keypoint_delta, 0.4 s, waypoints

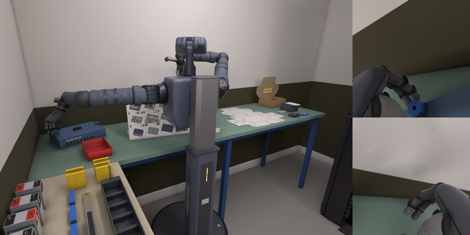R 23 218 1580, 0 100 0, 8 0 100, 30, tips 15 24 124, 24 69 125, 6 69 125, -10 40 66, -21 39 60. L -731 464 1133, 0 100 0, 54 0 84, 22, tips 16 -26 125, 24 -63 126, 6 -62 125, -10 -40 66, -21 -39 60. Base. Camera 547, 0 31 95, 100 -1 0

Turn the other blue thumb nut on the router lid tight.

R500500500t499500500r500500499l500500500 L500500500502500469499501533t501481494i498512496m499508497r500500498l500500498 B500500500
